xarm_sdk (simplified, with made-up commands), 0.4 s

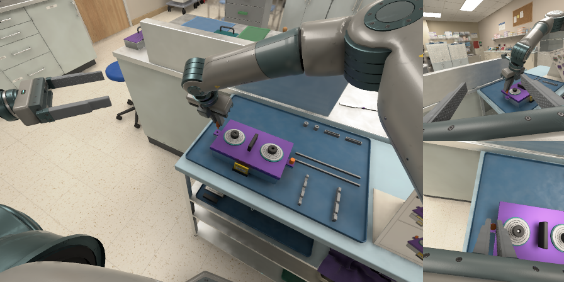R 628 174 113, 43 -9 -90, -19 -98 1, 13. L 448 438 306, 72 -69 -7, -69 -72 4, 128. Base. Camera 127 31 600, 62 21 -76, 32 -95 0
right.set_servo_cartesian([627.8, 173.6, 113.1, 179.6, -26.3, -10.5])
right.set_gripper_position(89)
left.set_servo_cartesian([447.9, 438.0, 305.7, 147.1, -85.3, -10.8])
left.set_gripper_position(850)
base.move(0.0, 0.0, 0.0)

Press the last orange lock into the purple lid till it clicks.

right.set_servo_cartesian([627.0, 175.4, 108.8, 179.8, -26.2, -10.5])
right.set_gripper_position(3)
left.set_servo_cartesian([448.4, 436.8, 305.9, 148.4, -85.3, -12.1])
